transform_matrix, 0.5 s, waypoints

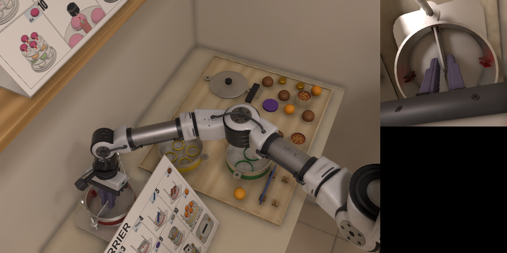R 879 157 904, -3 28 -96, 100 7 -1, 14. Base. Camera 329 494 1954, 36 -52 -78, -85 -52 -5
matrix: -0.068 0.997 -0.026 0.879 0.958 0.072 0.278 0.157 0.280 -0.007 -0.960 0.904; gripper: 0.014
base: 0.000 0.000 0.000

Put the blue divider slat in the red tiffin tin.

matrix: -0.070 0.997 -0.022 0.873 0.960 0.074 0.271 0.146 0.271 -0.002 -0.962 0.977
